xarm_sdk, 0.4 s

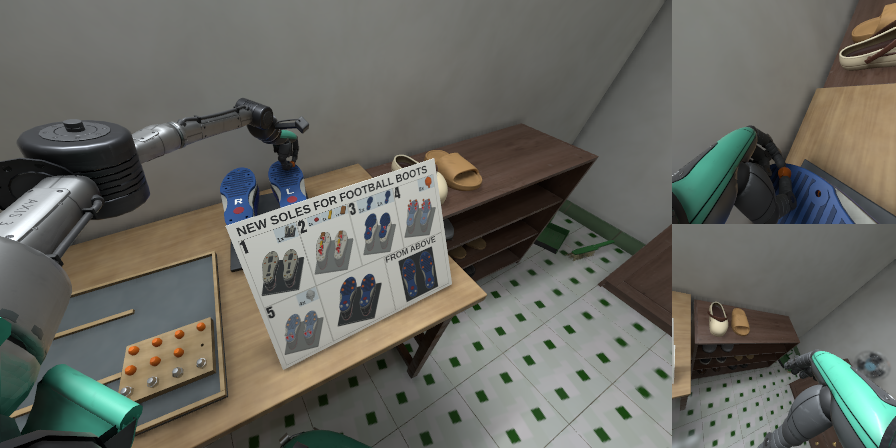R 481 -335 551, 0 0 -100, 100 0 0, 96, tips 15 -12 123, 21 106 124, 4 106 125, -13 107 122, -28 104 102. L 706 394 137, 0 0 -100, -99 -11 0, 4, tips 17 -33 107, 18 -59 108, 7 -45 63, -10 -43 56, -22 -42 52. Base. Head 20 39. Camera 128 29 555, 66 27 -70, 34 -94 -4
right.set_servo_cartesian([480.7, -335.0, 551.0, -179.8, -0.1, 90.1])
right.set_gripper_position(850)
right.move_thumb(14.9, -12.0, 123.1)
right.move_index(21.1, 105.6, 124.2)
right.move_middle(4.0, 106.3, 125.3)
right.move_ring(-12.5, 106.7, 121.6)
right.move_little(-28.1, 104.4, 102.2)
left.set_servo_cartesian([705.8, 393.8, 137.1, -179.9, -0.2, -84.0])
left.set_gripper_position(36)
left.move_thumb(16.8, -32.8, 106.6)
left.move_index(18.2, -58.9, 108.2)
left.move_middle(6.7, -44.7, 62.8)
left.move_ring(-9.7, -43.3, 56.5)
left.move_little(-22.0, -41.5, 51.5)
base.move(0.0, 0.0, 0.0)
head.move(20.0, 39.0)

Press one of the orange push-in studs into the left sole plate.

right.set_servo_cartesian([480.5, -334.8, 551.0, -179.8, -0.1, 90.1])
left.set_servo_cartesian([704.6, 394.4, 127.8, -179.9, -0.2, -83.9])
left.set_gripper_position(0)
left.move_thumb(18.9, -47.0, 99.4)
left.move_index(21.1, -43.9, 98.1)
left.move_middle(6.7, -45.6, 62.5)
left.move_ring(-10.7, -43.6, 55.6)
left.move_little(-22.0, -41.5, 50.5)
